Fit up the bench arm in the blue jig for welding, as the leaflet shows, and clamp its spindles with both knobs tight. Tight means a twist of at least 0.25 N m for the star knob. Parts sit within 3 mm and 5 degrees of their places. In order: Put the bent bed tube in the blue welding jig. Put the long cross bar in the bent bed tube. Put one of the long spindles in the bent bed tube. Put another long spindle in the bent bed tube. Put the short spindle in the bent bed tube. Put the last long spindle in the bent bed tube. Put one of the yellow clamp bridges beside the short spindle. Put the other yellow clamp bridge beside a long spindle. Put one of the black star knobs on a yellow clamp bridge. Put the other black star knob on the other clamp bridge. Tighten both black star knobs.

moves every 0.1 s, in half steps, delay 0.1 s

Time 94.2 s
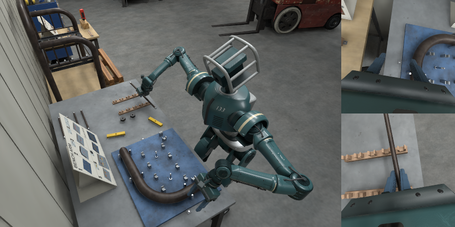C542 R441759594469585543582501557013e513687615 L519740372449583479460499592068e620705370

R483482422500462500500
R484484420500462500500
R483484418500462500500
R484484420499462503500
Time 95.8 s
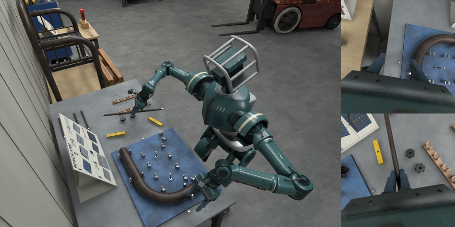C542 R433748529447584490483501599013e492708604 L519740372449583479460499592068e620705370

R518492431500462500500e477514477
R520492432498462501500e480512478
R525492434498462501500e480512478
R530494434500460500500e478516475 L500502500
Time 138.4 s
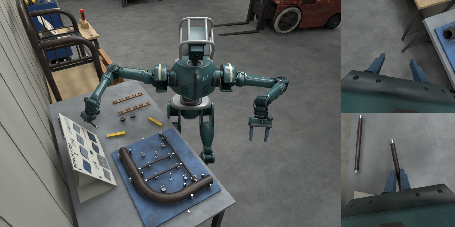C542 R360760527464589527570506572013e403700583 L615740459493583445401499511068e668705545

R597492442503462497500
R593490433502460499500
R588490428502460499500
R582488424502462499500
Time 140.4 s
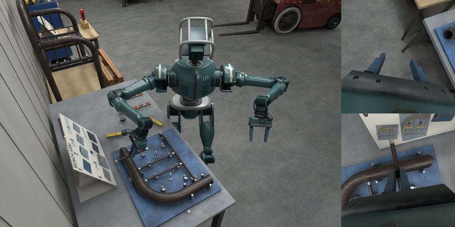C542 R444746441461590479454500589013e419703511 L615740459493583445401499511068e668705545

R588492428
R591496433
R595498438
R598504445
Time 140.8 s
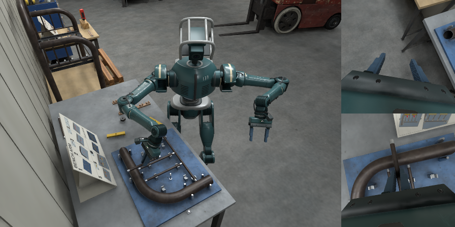C542 R462744426461590479452500588013e436702496 L615740459493583445401499511068e668705545

R601508451
R601514457
R597522463
R586528473
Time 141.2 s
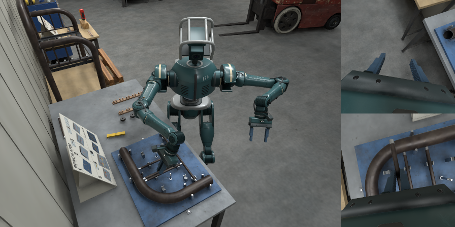C542 R483746416461590479452500588013e459702486 L615740459493583445401499511068e668705545

R567532483
R542530490
R521526497
R506514499
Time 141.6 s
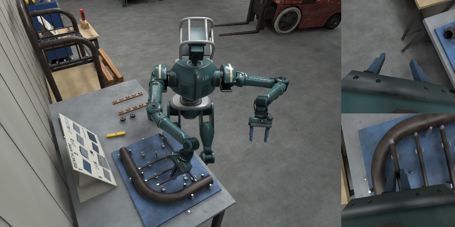C542 R497751412461590479452500588013e475705484 L615740459493583445401499511068e668705545

hold
hold
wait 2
R503512501
R503526501
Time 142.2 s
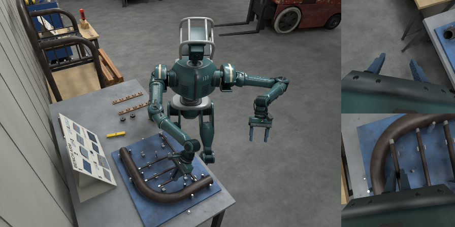C542 R499754411461590478452501588013e476706484 L615740459493583445401499511068e668705545

R503530501
R503524501
R503520501
R501520502500498500500
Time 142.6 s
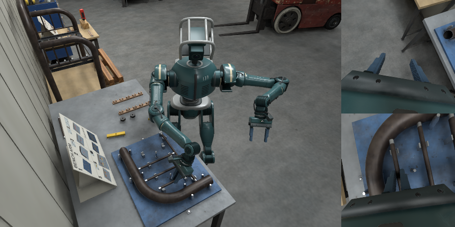C542 R499760412461590479453500588013e477708484 L615740459493583445401499511068e668705545

R500520500
R500518500
R500510500
hold
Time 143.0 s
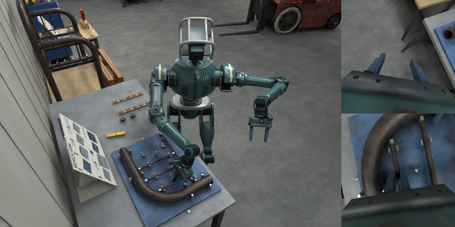C542 R499764412461590478452500588013e477711485 L615740459493583445401499511068e668705545

hold
R500500500500500500513
hold
hold
hold
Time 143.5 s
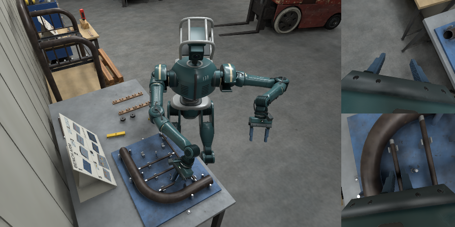C542 R499764412461590478452501588019e477711485 L615740459493583445401499511068e668705545

R498496501
R487476506
R473454514
R444446527
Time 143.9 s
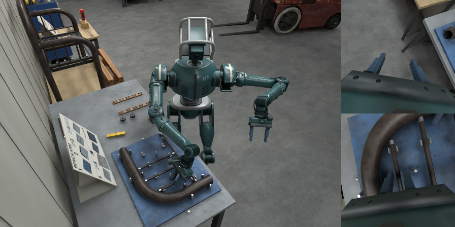C542 R498763412461590478452500588026e475710485 L615740459493583445401499511068e668705545

R419454540
R401468548
R399480554
R397486554502502499500
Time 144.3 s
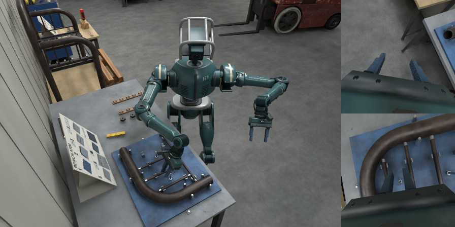C542 R483753419461589478452501588026e455706488 L615740459493583445401499511068e668705545

R398490556502506499500
R396494557502514499500
R397498559501520497500
R398500561501524497500
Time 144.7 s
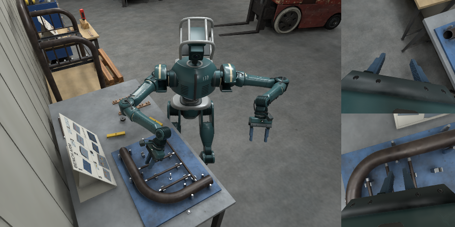C542 R462750431461590479456501590026e433705498 L615740459493583445401499511068e668705545

R400500562501526497500
R400500562501528497500e440494562
R401500564501530497500e441492570
R402500565500530496500
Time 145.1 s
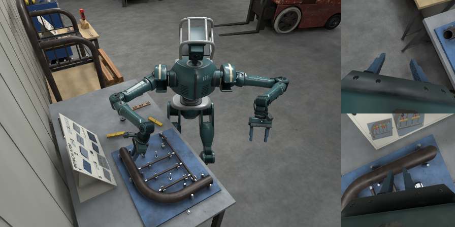C542 R441750444460591487473502596026e419705511 L615740459493583445401499511068e668705545

R405500566500532496500
R406500568500534496500
R409498571498534496500
R410500573498534496500
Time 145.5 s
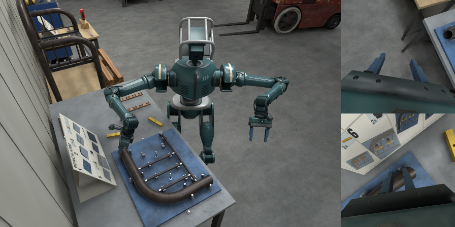C542 R421750457461592495495503600026e408705527 L615740459493583445401499511068e668705545

R411498575498536496500
R412498578498538496500
R416496581498540496500
R420496581498540496500
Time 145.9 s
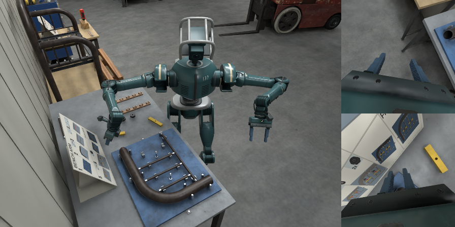C542 R402750473463593504521505598026e402704543 L615740459493583445401499511068e668705545

R425496582498540496500
R428496584497540499500
R431496585497540499500
R433496586497540497500
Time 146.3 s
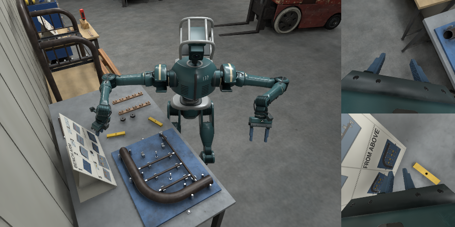C542 R386749491468594512549505587026e400702559 L615740459493583445401499511068e668705545

R432498589495540498500e502496569
R434498593496538500500e507500571
R437500596496538500500
R438500597497538499500
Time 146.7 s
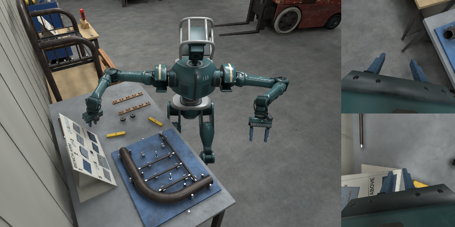C542 R372749509474595517572507570026e400701573 L615740459493583445401499511068e668705545

R438502597497538499500
R437504596496536500500
R438506597496534500500e513504544
R438508597496532500500
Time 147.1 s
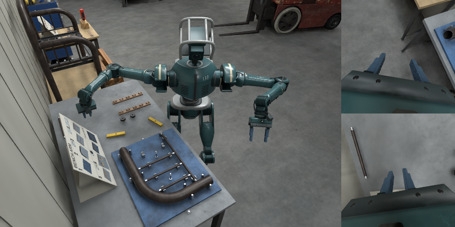C542 R359749529480596521588508547026e403699585 L615740459493583445401499511068e668705545

R439512595496532502500
R437514596498530501500
R436516592498528501500
R434520593496528502500e502510505
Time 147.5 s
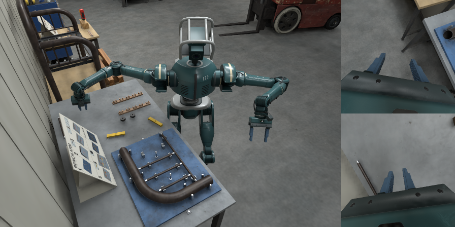C542 R346752550485596522596509526026e406700592 L615740459493583445401499511068e668705545

R435522590497526503500
R441524579499522503500
R450524564499518503500
R464522542499514503500
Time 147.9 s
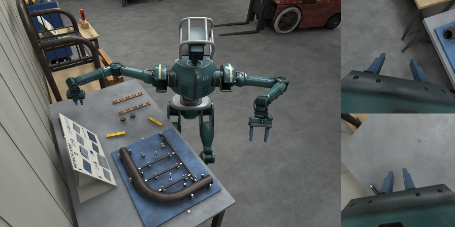C542 R334756566489597522599510509026e405701591 L615740459493583445401499511068e668705545

R476520526501508502500
R488512512500504500500
hold
hold
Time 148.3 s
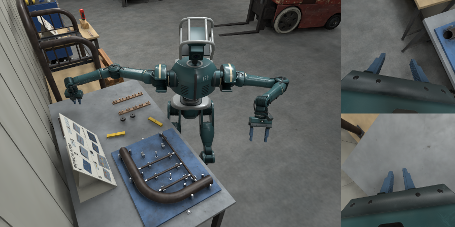C542 R327761575490597523599510499026e404702587 L615740459493583445401499511068e668705545

hold
hold
hold
B494498507
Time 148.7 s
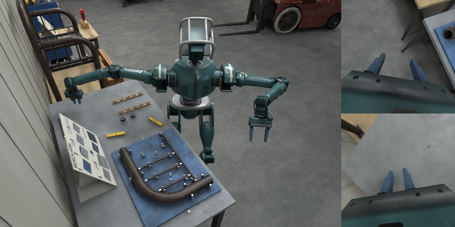C542 R327761575490597523599510499026e404702587 L615740459493583445401499511068e668705545

B483494521
B470488536
B459483549
B450479560
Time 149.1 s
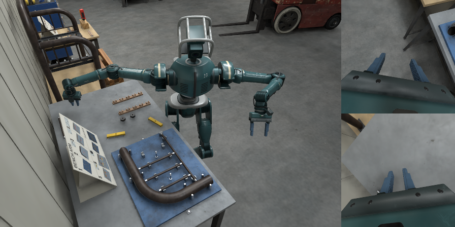C542 R325760568489597522599510506026e401702586 L620740473497584445400499504068e667705558

B444476569
B441474573
B440473574
B441473573
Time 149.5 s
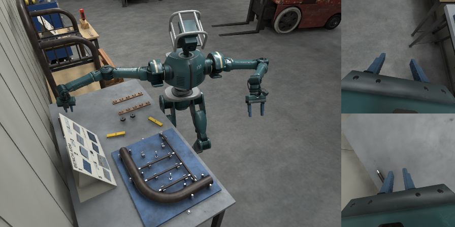C542 R319760550485597519596510526026e391702582 L628740515508583445401499484068e657705606

B446476568
B452479559
B461484548
B472488535
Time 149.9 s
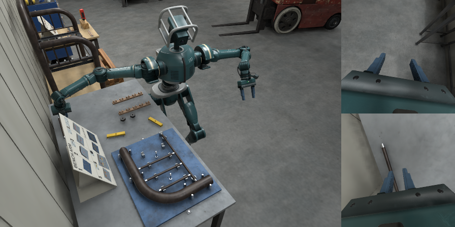C542 R317761532481597516589510543026e381702576 L627740556518583448406499466068e637705652

B484494520
hold
hold
hold
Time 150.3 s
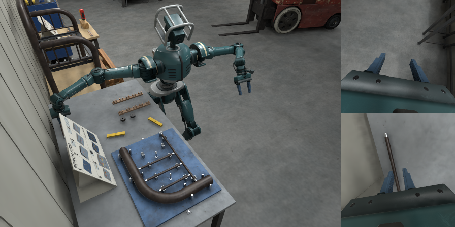C542 R317761527481597515587510548026e378702574 L625740566521583449408499461068e628705667

hold
hold
hold
hold
R483518497
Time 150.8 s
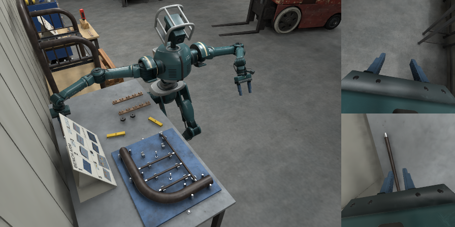C542 R317761527480597515587510548026e378702574 L625740566521583449408499461068e629705667

R467536495497502499500
R468546492
R476546495
R488540497
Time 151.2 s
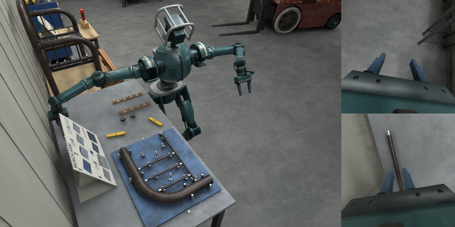C542 R313766526481597514588510547026e380705566 L625740566521583449408499461068e629705667

R495530498
R498518501
hold
hold
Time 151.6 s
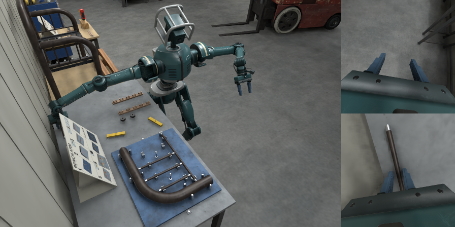C542 R311773525481597514588510547025e383708560 L625740566521583449408499461068e629705667

R500504500500500500475
hold
hold
hold
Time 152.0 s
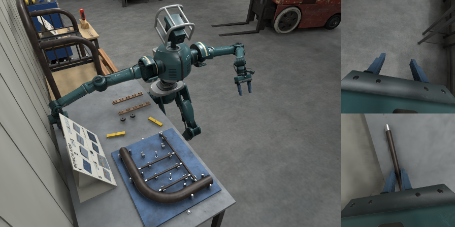C542 R311773525481597514588510547013e383708560 L625740566521583449408499461068e629705667

hold
hold
R505486502
R513468505
R527454512
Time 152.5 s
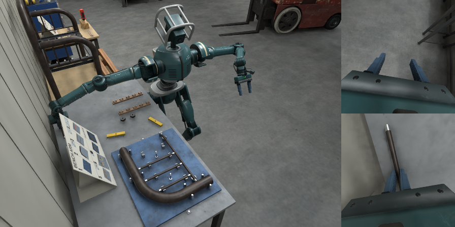C542 R311773525481597514588510547012e382708562 L625740566521583449408499461068e629705667

R544450515
R556452519500496500500e482478589
R572460520501488497500
R590468521501482497500
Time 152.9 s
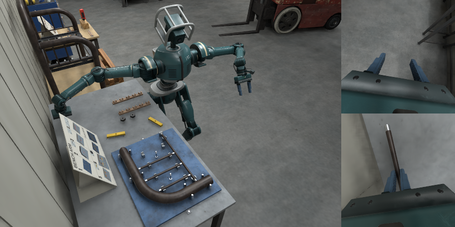C542 R319763528480597514587511548012e377701579 L625740566521583449408499461068e629705667

R604478517501478497500
R611484510501476497500e504492568
R615492497502474495500
R614496485502472495500
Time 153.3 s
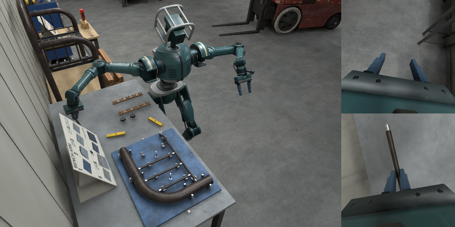C542 R339757532478597511579511561012e377698596 L625740566521583449408499461068e629705667

R612498472503470497500
R609496460501468497500
R604498449503466497500e496506462
R599496441503464497500e496508447
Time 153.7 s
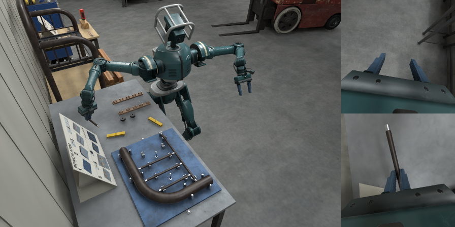C542 R362756527477597508564509576012e377696597 L625740566521583449408499461068e629705667

R596494435503462497500e498508435
R596492435501462497500e500506432
R593490434501462497500e504508426
R591490433502462499500e508510420
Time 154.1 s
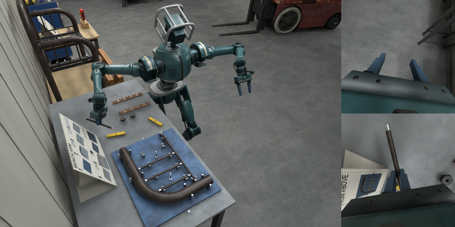C542 R380755516478597504545506589012e377698585 L625740566521583449408499461068e629705667

R593488433504462498500
R593488434502462499500
R594488436502462499500
R594488436502462499500
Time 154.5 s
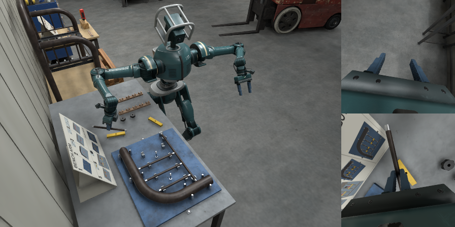C542 R400753502478598500519504598012e380699567 L625740566521583449408499461068e629705667

R595488438502464499500
R595488438502466499500
R599488441500468500500
R599490443501470502500
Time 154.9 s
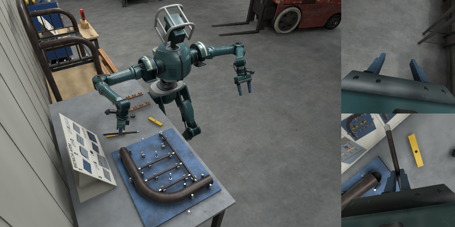C542 R422751487479598495489503599012e388701549 L625740566521583449408499461068e629705667

R600492445501470502500
R599492447502472499500
R600496449500474500500
R600500454500476500500
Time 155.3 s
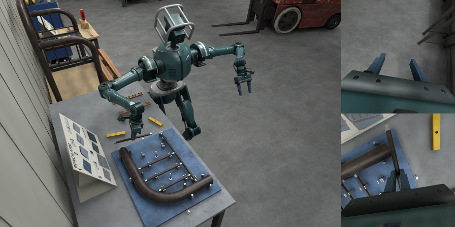C542 R443749475480598492468501595012e401704532 L625740566521583449408499461068e629705667

R590508460500478500500e568504450
R574516469500484500500e559500461
R548520481500492500500
R526520490
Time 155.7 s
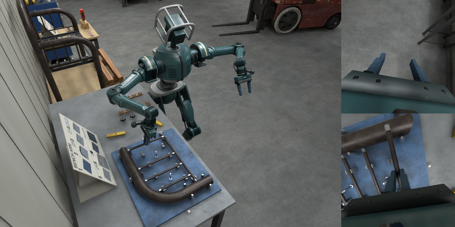C542 R461751467481598490454500589012e415705522 L625740566521583449408499461068e629705667

R509514496
hold
hold
hold
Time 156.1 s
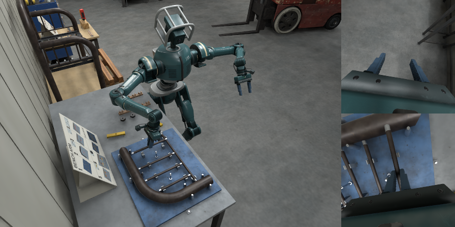C542 R465754465481598489453501588012e418706520 L625740566521583449408499461068e629706667

hold
R500514500
R500528500499498498500
R500532500
R500524500
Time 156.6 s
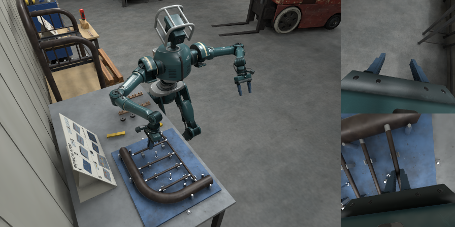C542 R465758465482598489452501588012e418707520 L625740566521583449408499461068e629706667

R500520500
R500520500
R500520500
R500518500
